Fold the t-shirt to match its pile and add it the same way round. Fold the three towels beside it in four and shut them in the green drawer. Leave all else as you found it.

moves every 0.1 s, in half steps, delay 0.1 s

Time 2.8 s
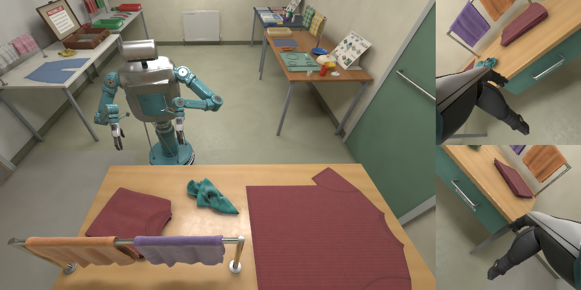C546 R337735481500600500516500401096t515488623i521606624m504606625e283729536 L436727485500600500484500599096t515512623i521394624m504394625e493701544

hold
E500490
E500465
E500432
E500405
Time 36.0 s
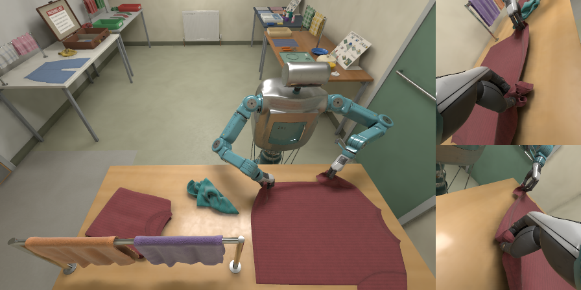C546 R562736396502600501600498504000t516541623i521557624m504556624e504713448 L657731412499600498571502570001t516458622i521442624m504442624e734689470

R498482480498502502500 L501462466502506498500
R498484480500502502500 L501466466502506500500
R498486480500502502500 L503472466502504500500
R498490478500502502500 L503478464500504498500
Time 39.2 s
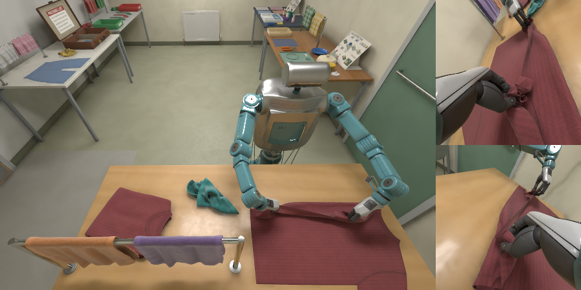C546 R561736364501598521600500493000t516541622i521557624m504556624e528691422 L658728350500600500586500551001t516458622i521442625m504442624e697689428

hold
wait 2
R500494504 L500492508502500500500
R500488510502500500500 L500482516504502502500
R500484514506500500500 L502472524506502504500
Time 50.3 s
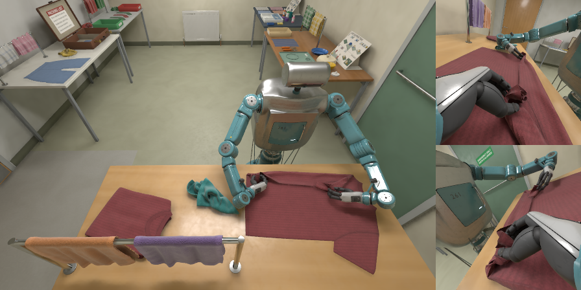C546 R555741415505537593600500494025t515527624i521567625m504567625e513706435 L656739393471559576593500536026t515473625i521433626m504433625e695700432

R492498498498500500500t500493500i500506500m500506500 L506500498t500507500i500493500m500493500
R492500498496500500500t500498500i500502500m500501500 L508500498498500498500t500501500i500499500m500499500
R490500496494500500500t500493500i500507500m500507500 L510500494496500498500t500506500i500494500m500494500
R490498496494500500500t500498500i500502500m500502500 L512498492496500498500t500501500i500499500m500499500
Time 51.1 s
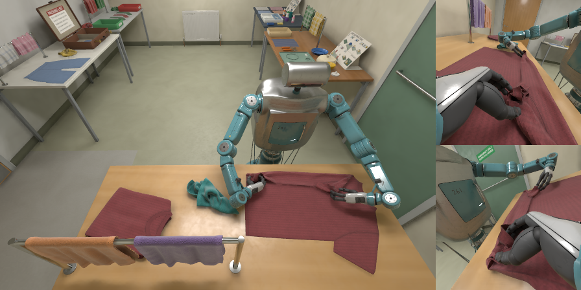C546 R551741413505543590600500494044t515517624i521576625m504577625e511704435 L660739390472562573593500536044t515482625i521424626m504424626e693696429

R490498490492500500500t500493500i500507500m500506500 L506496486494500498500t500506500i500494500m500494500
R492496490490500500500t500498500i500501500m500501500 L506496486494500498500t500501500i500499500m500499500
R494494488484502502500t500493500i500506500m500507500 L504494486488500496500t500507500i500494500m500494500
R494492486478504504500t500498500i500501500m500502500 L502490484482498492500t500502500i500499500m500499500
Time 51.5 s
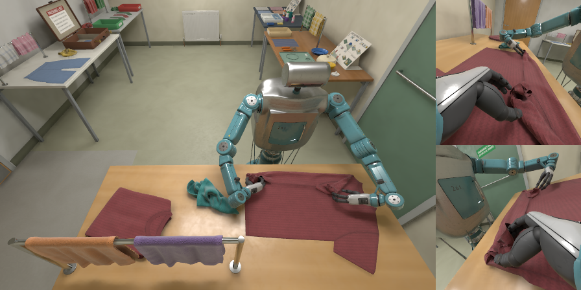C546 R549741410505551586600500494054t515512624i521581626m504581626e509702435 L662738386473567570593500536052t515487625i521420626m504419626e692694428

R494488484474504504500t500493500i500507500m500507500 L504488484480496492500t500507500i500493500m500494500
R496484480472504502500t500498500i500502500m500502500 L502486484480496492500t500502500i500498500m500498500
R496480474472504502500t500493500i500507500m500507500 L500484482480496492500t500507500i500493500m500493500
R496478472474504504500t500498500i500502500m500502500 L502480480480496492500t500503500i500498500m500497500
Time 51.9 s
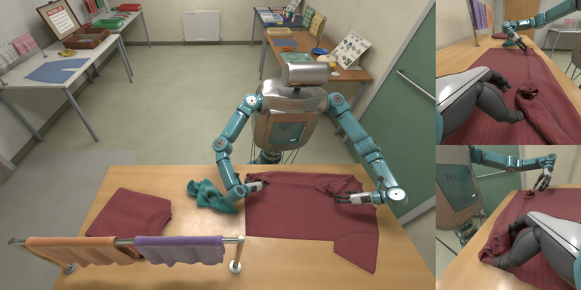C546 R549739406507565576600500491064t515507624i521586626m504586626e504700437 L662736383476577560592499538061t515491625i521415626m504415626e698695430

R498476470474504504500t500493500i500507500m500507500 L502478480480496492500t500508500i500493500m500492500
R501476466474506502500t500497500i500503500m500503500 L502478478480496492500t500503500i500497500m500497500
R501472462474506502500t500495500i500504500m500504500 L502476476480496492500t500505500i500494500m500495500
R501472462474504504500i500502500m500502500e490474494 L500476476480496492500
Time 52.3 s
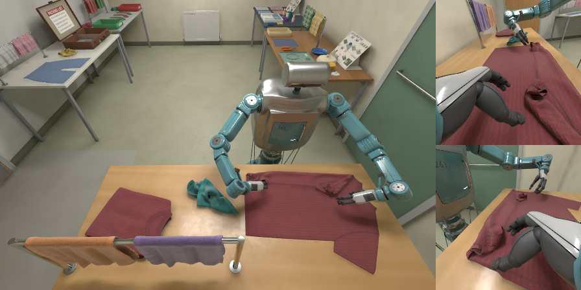C546 R548733398507580559599501487076t515502625i522592626m504592626e501695437 L663731377481587545591499541074t515498625i521409626m504409626e703692432

R501472464476504504500 L500476478480496492500e516484504
R503474466478504502500 L500478480482498494500e514484502
R502480472482502502500 L498482484486498496500t500501500
R500486478488502502500 L500488488492498496500
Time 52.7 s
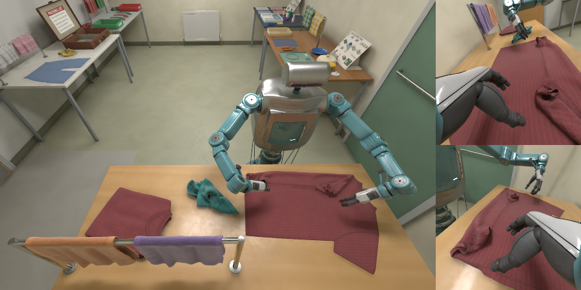C546 R549728390507589545599500485079t515499625i522593626m504594626e500691436 L663727372484593533590500543079t515500625i521406626m504407626e705690433

R500490488492500500500 L500492492
L500498498498500500500
R500500500500500500500
hold
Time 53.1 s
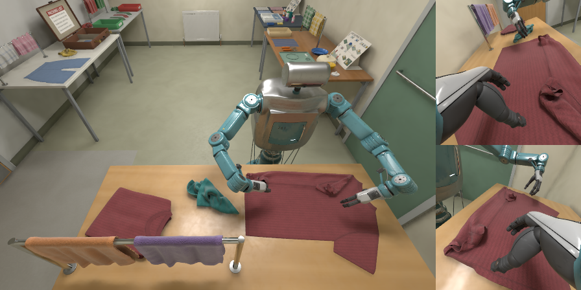C546 R549727388507590542599500484079t515499625i522593626m504594626e500690435 L663726371485594531590500544080t515501625i521406626m504407626e706689433

Ri500501500 Lt500499500i500501500
R502500504498504502500t500504501i499499500m500499500 L498500506498502498500t500498500m500501500
R504498510494510502500t500502500m500498500 L494500512496504498500t501493501i500504501m500503500
R506494514490514504500i500499500m500499500 L492500520492506498500t500497500i500502500
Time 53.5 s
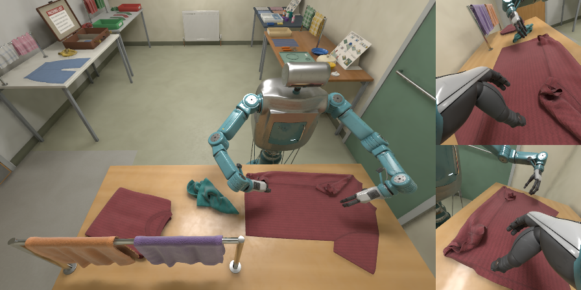C546 R549727389507591541598501482078t515501625i521593626m504593626e499690436 L663726372486594530590500543078t515499625i521407626m504407626e706689433

R510492518488518506500t500506500i500496500m500498499 L490500524490508498500t500498500m500501500
R514494520488520508500t500502500i500497500m500496500 L490500528488510498500t500503499i500498499m500502500
R516494522486522508500t500503500i500497500m500495500 L487500532488512496500t500499499i500502499m500505499
R518496524486524508500t500502499i500497499m500495500 L487500534488512496500t500498500i500503500m500505500
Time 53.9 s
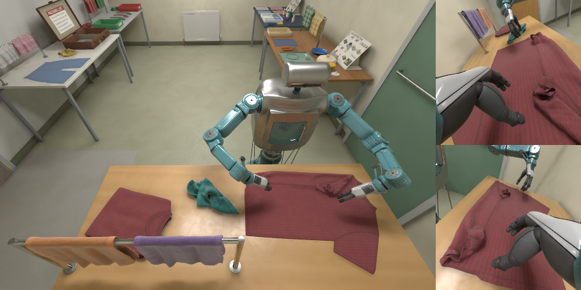C546 R552726392507595532595503469070t515505625i521590626m504590625e492690443 L661726377490597523593501537074t515498625i521408626m504410626e710692437

R520496524486524506500i500497500m500495500 L489500534488512496500t500496500i500505500m500505500
R522496524486522506500t500503500i500496500m500496500 L489500534488510498500t500495500i500505500m500504500
R524496524484522508500m500499500 L489502536488510498500i500504500m500505500
R526498524484522508500t500509500i500494500m500498500 L491502536488512496500t500496500i500505500m500505500
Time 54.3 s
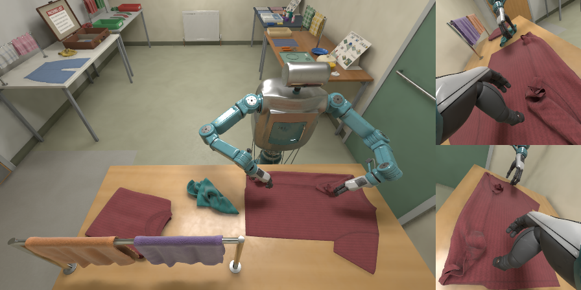C546 R557725398506598518587504450062t515508624i521586626m504584625e485688451 L658726385495599514596501528062t515492624i521414625m504417625e716693444

R526498526486522508500t500504500i500496500m500495500 L491502536488512496500t500496500i500505500m500505500
R526500526486522508500t500504500i500496500 L491504536488512496500t500496500i500505500m500504500
R528500524486524506500t500504500i500495500m500495500 L491504536488510498500t500493500i500505500m500505500
R530500524488524506500i500495500m500496500 L491504538488510498500t500496500i500505500
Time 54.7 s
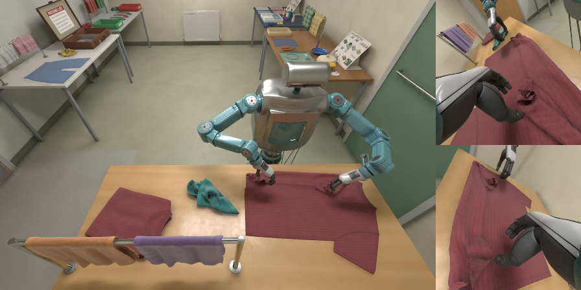C546 R562725403502600506577502436052t515513624i521580626m504580625e483688454 L656727393499600504598500519052t515488624i521420625m504422625e720694449

R532502525490524506500t500504500i500495500m500495500 L493504538490510498500t500496500i500505500m500505500
R538510527494526504500t500504500i500495500m500495500 L493508542496508498500t500496500i500505500
R544518529498528502500t500504500i500495500m500495500 L493514546500506500500t500496500i500505500m500505500
R546526529500528500500t500504500i500495500m500496500 L495522548500504500500t500496500i500505500e520496530
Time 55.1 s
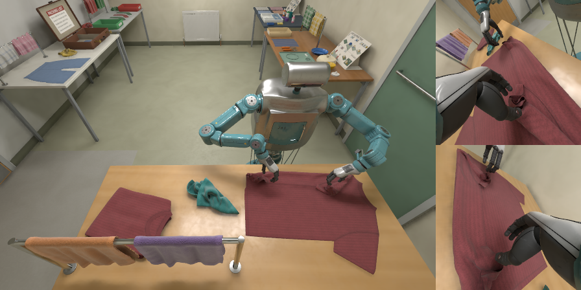C546 R570727408499600501563501422041t515518624i521574626m504574625e487693450 L655729402500600500599500513041t515483624i521426625m504427625e724694455

R546534527500528500500t500504500i500494500m500495500 L495526546500504500500t500496500i500505500m500505500
R538540523500528500500t500504500m500496500 L495530536500504500500t500495500i500505500
R528544516500528500500t500504500m500497500 L498536524502504500500t500495500i500504500m500503500
R510544510500524500500t500505500m500498500 L500538512t500495500
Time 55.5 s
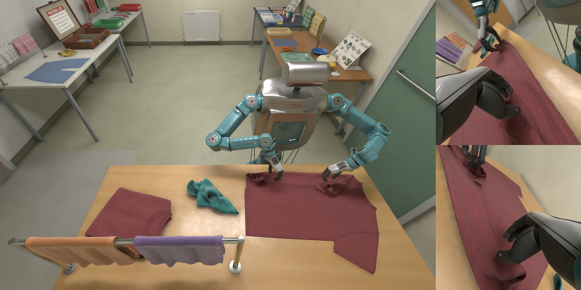C546 R578735413500600501545501411031t515522624i521568626m504569625e496703446 L654735409500600500599500510031t515478625i521432625m504432625e727695460

R496542506498518500500t500504499i500496499e504520512 L500538502t500495500m500501500
R488536502498512500500t500502500i500499500 L500536498t500496499i500504499m500502499
R488530498500508500500t500503500i500498500m500499500 L500530496t500498500i500501500m500501500
R492518498t500500501i500501500 L500516498
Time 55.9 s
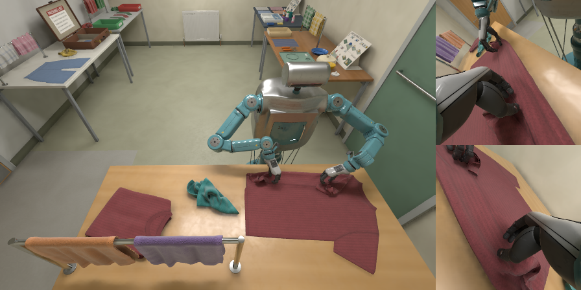C546 R577743414500600500536500407026t515526624i521566625m504568625e496706449 L654743410500600500599500510023t516473624i521435625m504434625e726698461

hold
Rt500499500 Li500499500
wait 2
R494500500 L500500494
R488500500 L500500488i500499500m500499500
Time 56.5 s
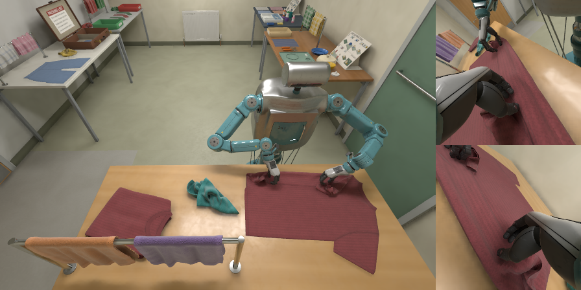C546 R576744414500600500535500407026t515526625i521567625m504567625e495706450 L654743409500600500599500510025t516473625i521434625m504434625e726698461

R484500500 L500500482
R478500500 L500502478t500501500i500499500
R474500498 L500502476m500499500
R472500498 L500500474i500499500m500499500
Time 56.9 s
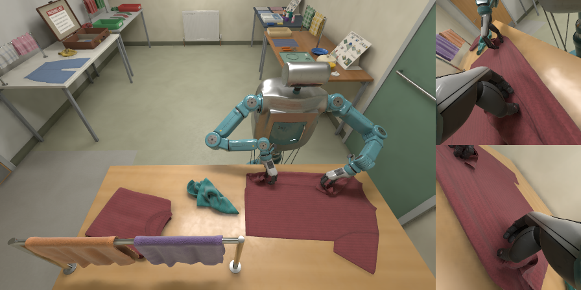C546 R571744413500600500535500407026t516526624i521567625m504567625e491704453 L654744405500600500599500510026t515474625i521433625m504433625e724699458

R472500498 L500500472
R474500500 L500502472t500501500i500499500m500499500
R474500500 L500502472i500499500
R474500498 L500500472t500502500i500498500m500498500
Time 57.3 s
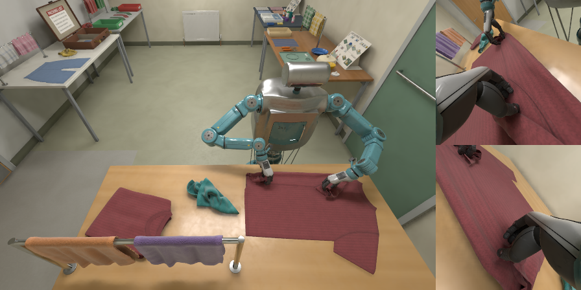C546 R566744413500600500536500407026t516526624i521567625m504567625e486700457 L654744399500600500599500510028t515475625i521432625m504432625e721700454

R474500496 L502500472498500500500
R476500496i500501500m500501500 L502500472t500502500i500498500m500498500
R476500496 L502500472t500503500i500497500m500497500
R476500498t499499500i500502500m500502500 L500500472i500498500m500498500
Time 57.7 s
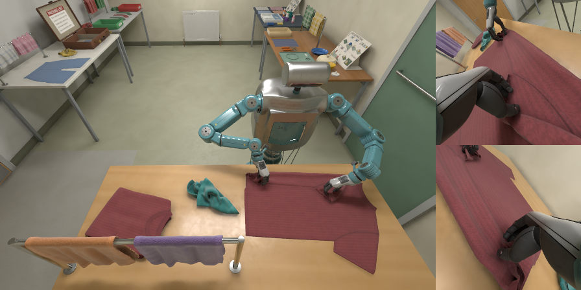C546 R560744412500600500536500407026t516526624i521568625m504568625e482696461 L655744392500600500599500510032t515477625i521429625m504429625e718700451

R478500498 L502500472t500505500i500496500m500496500
R478500496t500498500 L502500472t500502500i500498500m500498500
R478500496m500501500 L502500472t500505500i500495500m500495500
R478500498t500498500i500501500m500501500 L502500472t500502500i500498500m500498500
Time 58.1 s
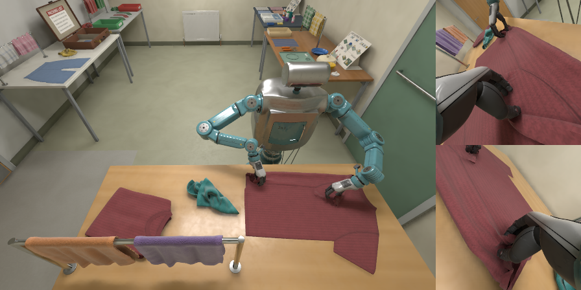C546 R556743412500600500536500407029t515525624i521569625m504569625e480694464 L655744387500600500599500510039t515480625i521426625m504426625e716700448

R480502498 L502498472t500506500i500494500m500494500
R480502496i500502500m500501500 L502500472t500502500i500499500m500498500
R478500496t500499500m500501500 L502500472t500506500i500494500m500494500
R478498496t500498500m500502500 L502500472t500502500i500499500m500499500
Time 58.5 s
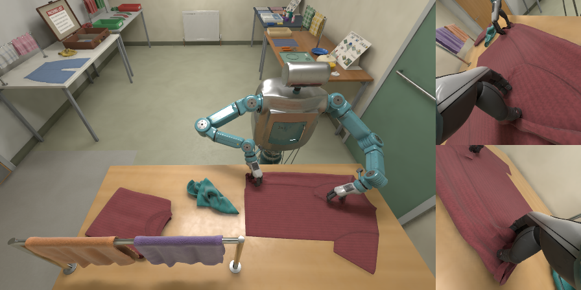C546 R551744411500600500536500407032t515524624i521570625m504570625e478690467 L656744381500600500599500510048t515484625i521422625m504422625e712700444

R476500498i500501500 L504500472t500507500i500494500m500494500
R476500496t500497500i500502500m500502500 L504500472t500502500i500499500m500499500
R476500496 L502500472t500506500i500494500m500494500
R474500496t499497500i500502500m500502500 L500500472t500502500i500498500m500498500
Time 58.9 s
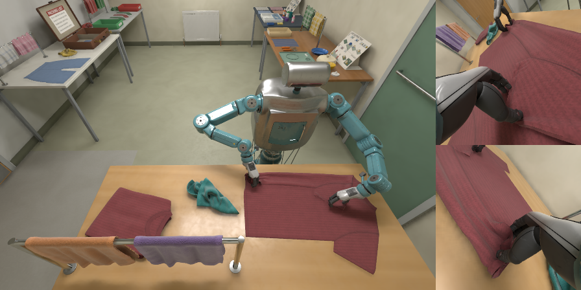C546 R547743410500600500536500407035t516522624i521572625m504572625e475687470 L657744375500600500599500510057t515489625i521418625m504417625e708699440

R472500496t499497500 L502500472t500507500i500493500m500493500
R472500496t499496500i500502500m500502500 L502500472t500503500i500498500m500498500
R474502496 L502500472t500506500i500494500m500494500
R472502496t499496500i500502500m500502500 L502500472t500503500i500497500m500497500
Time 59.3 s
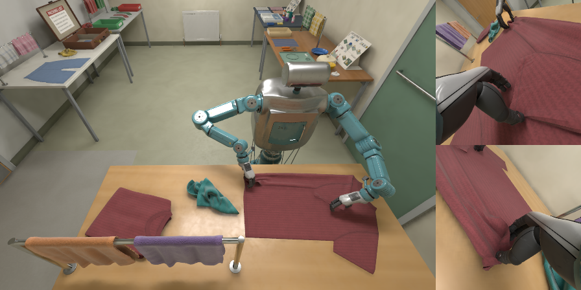C546 R541743409500600500536500407040t516519624i521574625m504574625e473682473 L657744369500600500599500510067t515494625i522412626m504412625e703698436

R474500498 L502500474500500500500t500505500i500495500m500495500
R476500498t499497500 L502500478
R480500498i500501500m500501500 L500500482t500504500i500497500m500497500
R486500498 L500500488
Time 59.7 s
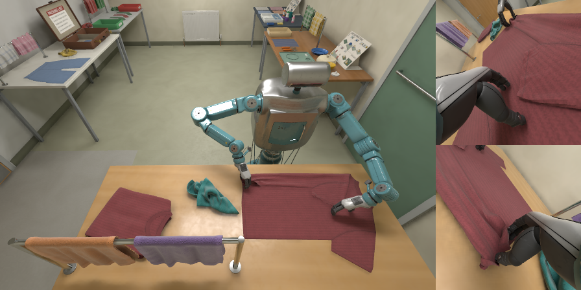C546 R535744409500600500536500407045t515516624i521576625m504576626e472678477 L658744363500600500599500510078t515500625i522407626m504407625e697695431

R492500498 L500500494
Rt499500500
hold
Rt499501500
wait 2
R488502492i500501500m500501500 L500496496500496500500
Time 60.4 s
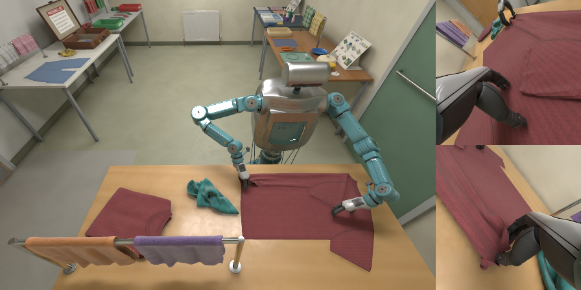C546 R534744408500600500535500407045t515516624i521576625m504577626e471677477 L658744362500600500599500510080t515501625i522406626m504406625e697695430

R476502486t500498500i500502500m500502500 L500490492500492500500
R470502480 L500484486500486500500
R472500478498502500500t500496500i500503500m500503500 L500482484500482500500
R478496480498504500500 L500480484500478500500
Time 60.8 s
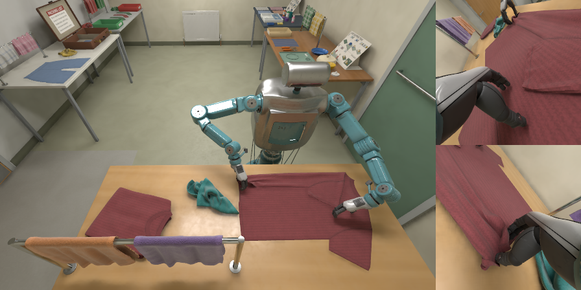C546 R530744406500600500536500407047t515516624i521578625m504578626e471676478 L658742361500600500599500516080t515501625i522406626m504406625e697694430

R486490484500504500500t500496500m500503500 L500482484500474500500e514492504
R490484486500506500500i500502500m500503499 L498484482500472500500e514492504
R492480488500506500500t500496500i500503500m500503500 L498484482500472500500
R494478490500506500500t500499500i500502500m500501500 L498486484500472500500
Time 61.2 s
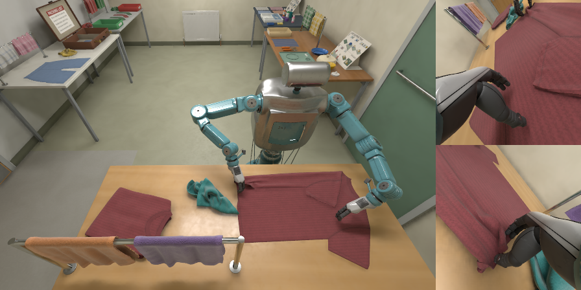C546 R526741401500600500532500405054t515512624i521580625m504582625e471676478 L657738357500600500593500537080t515501625i522406626m504406625e700693431

R496476490500506500500t500499500i500502500m500502500 L498486484500472500500
R500478488500506500500m500501500 L498490484500472502500
R502482484500508500500t500498500i500503500m500502500 L500490482498472502500
R502484480500516500500 L500492482498472500500
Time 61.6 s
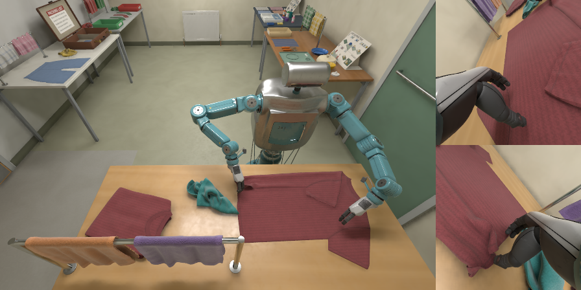C546 R526737399500600500528500404058t515510624i521583625m504583625e471676477 L657735354500600500585500553080t515501625i522406626m504406625e701692431

R502486476500522500500t500498500i500503500m500502500 L500492484500472498500
R504488472500524500500t500498500m500502500 L498494484500470500500
R507488468500524500500t500498500i500502500m500503500 L498494482500472500500
R507488464500526500500t500497500i500502500m500503500e517522460 L500494482500472500500
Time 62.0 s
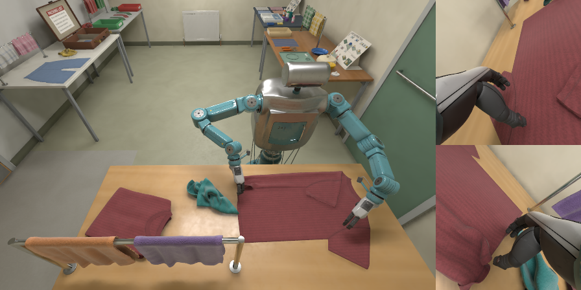C546 R526734394500600500514500401062t515508624i521586625m504585625e473679472 L657733350500600500571500570080t515501625i522406626m504406625e701692431

R507488458500526500500i500502500e521520454 L500492484500472500500
R509490454500526500500t500497500i500503500m500502500 L500494484500472500500
R509490452500524502500m500502500 L498496482500472500500
R509490448498524502500t500497500i500503500m500503500 L498498482500472500500
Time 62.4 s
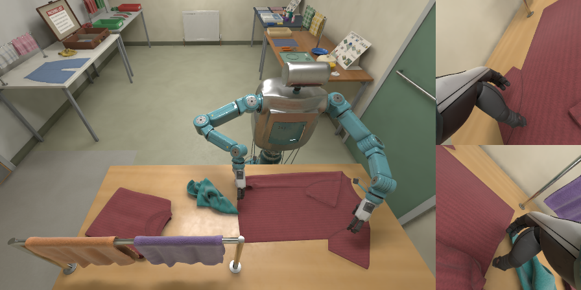C546 R528731386501600500495500400067t515506624i521588625m504588625e477684463 L657732346500600500555500584080t515501625i522406626m504406625e700691430

R511492444498524500500 L498496484500472500500
R513492440500526500500t500497500i500503500m500503500 L500496484500472500500
R513492438500526500500t500497500 L500496482498472500500
R513494442500522500500t500497500i500503500m500503500 L500498484498474500500
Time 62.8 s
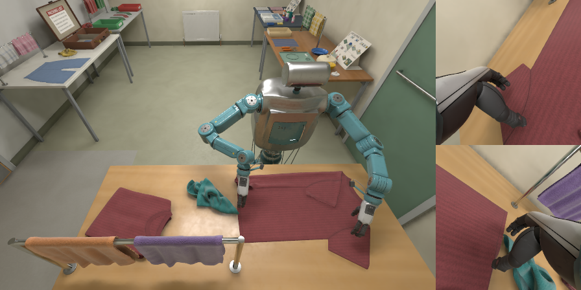C546 R530729374500600500476500403073t515503624i521591625m504591625e485689451 L657731342500600500536500593080t515501625i522406626m504406625e698691429

R511496446498520502500t500497500 L500498486500478500500
R511496456498516502500m500502500 L500498488500482500500
R509498466500512500500 L500500492500486500500
R504498482
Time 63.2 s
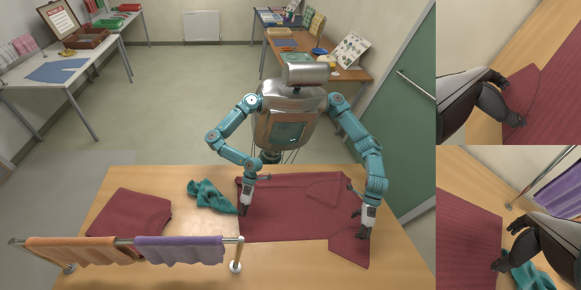C546 R533728362500600500462500408079t515499624i521594625m504594625e495692440 L657731339499600500519500598080t515501625i522406626m504406625e695690427

L500500500500498498500
R500500500
hold
B501500500
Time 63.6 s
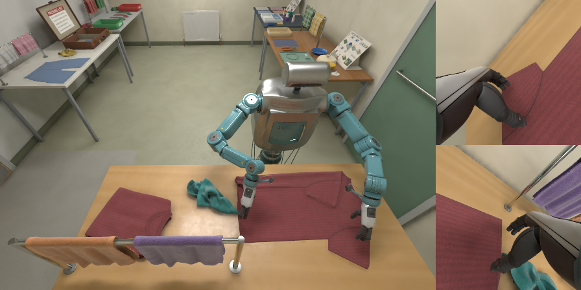C546 R533728360500600500459500409080t515499624i521594625m504594625e497692439 L657731339500600500516500599080t515501625i522406626m504406625e694690427

B510500500
B524500500
B536500500
L500506494 B539500499
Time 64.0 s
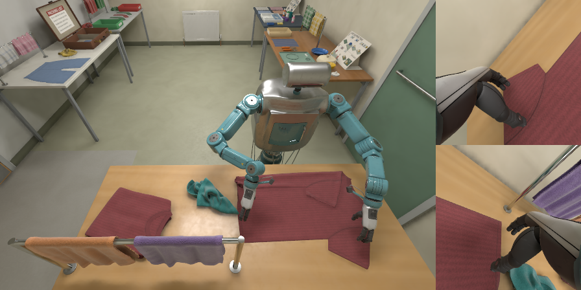C546 R533728356500600500459500409080t515499624i521594625m504594625e497692434 L657730335500600499516501599080t515501625i522406626m504406625e694690422

B530500499
B514500500
hold
hold
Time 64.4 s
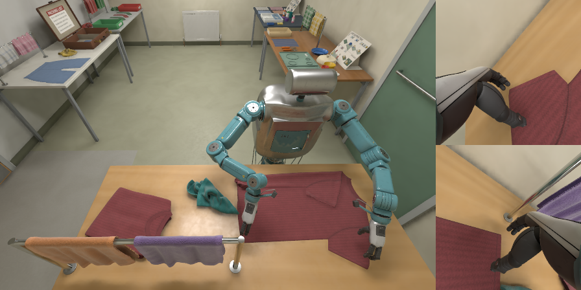C546 R533729341500600500459501409080t515499624i521594625m504594625e497692421 L657731320500600500516500599080t515501625i522406626m504406625e694690409

hold
hold
hold
hold
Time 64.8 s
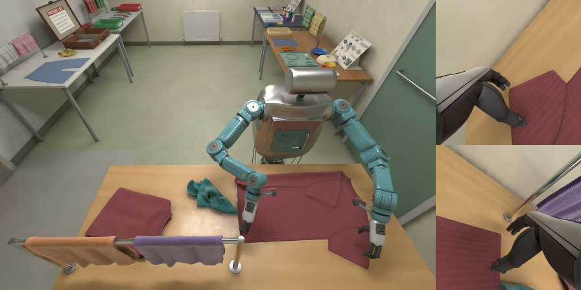C546 R533728343500600500459500409080t515499624i521594625m504594625e497692422 L657731321500600500516500599080t515501625i522406626m504406625e694690410

R502506496500506500500t500501500m500499500 L500504496500496500500
R504514494500512500500t500502500i500498500m500498500 L498510492500490500500t500496500i499503500m501502500
R508522490500518500500t500504500i500497500 L498516490500484500500t500501500i499500500m501500500
R508526488500524500500t500502500m500498500 L496522488500480500500t500497500i500502500m500502500
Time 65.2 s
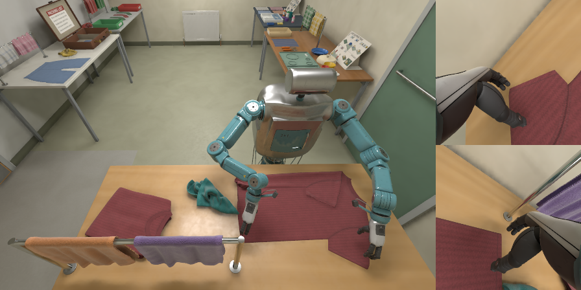C546 R534730342500600500455500411079t515500624i521593625m504594625e499693421 L657732321500600500513500599079t515501625i521407626m504406625e693690409

R508532488500526500500t500503500i500498500 L498526486500476500500t500500499i500499500m499500500
R508538488500526500500t500508500i500494500m500496500 L498530486500476500500t500497500i500502500m500501500
R508540488500524502500t500501500i500499500m500499500 L498534488500480500500t499500500i500499500
R508540488500520502500t500505500i500495500m500497500 L496536488500482500500i500500499
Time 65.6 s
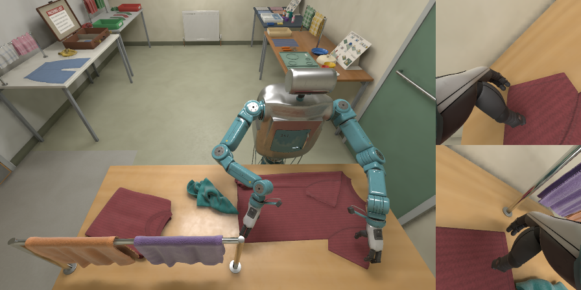C546 R536738339501600500438501422068t515506625i521588625m504590625e507697416 L656738318500600500494500600076t516498624i521408626m504408625e686692408

R506534490500514500500t500499500i500501500 L498532490500486500500t500501500i500499500
R504526494498508500500 L500526494498490500500
R502514496498504500500 L500514498
hold
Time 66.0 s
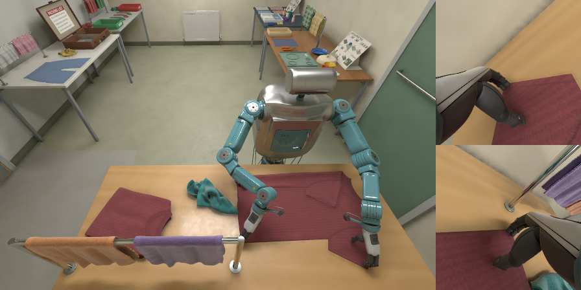C546 R537744337500600500431500428067t515506625i521588625m504589625e511699415 L656744316500600500485500599077t515499625i521407625m504408625e682694407

R500500500
hold
hold
R500502500 L500502500
R500506500 L500506500
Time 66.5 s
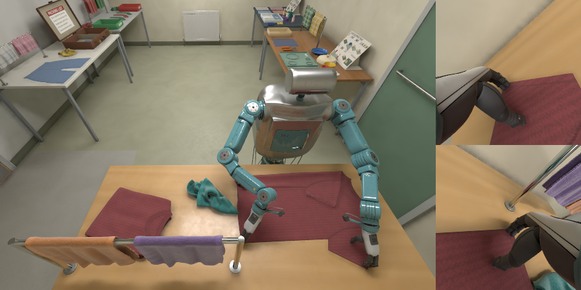C546 R537744337500600500430500428068t515506625i521588625m504588625e511699415 L656744316500600500485500599077t515499625i521407626m504408625e682694407

R500508500 L500508500
R500508500 L500508500
R500508500 L500508500m500499500
L500510500i500501500
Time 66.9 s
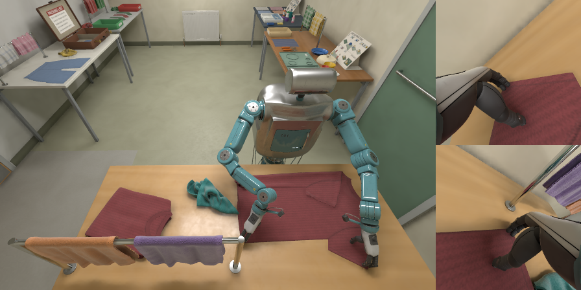C546 R537745337500600499430499428068t515505624i521588625m504588625e511700415 L656745316500600499485501599077t515499625i521407626m504408625e682694407

R500510500 Lt500499500
Rt500501500i500498500m500499501 Lt500498500i500502500m500501500
R502508502t500505500i500497500m500498500 L500508502t500496500
Rt501510500i500493500m500497500 L500508504t500488501i500507501m500504500
R502508504t501517499i500489500m500494500 L500508504t501481500i500511500m500507500
R504508504t501519499i500488500m500492500 L500510504t501480500i500512500m500508500
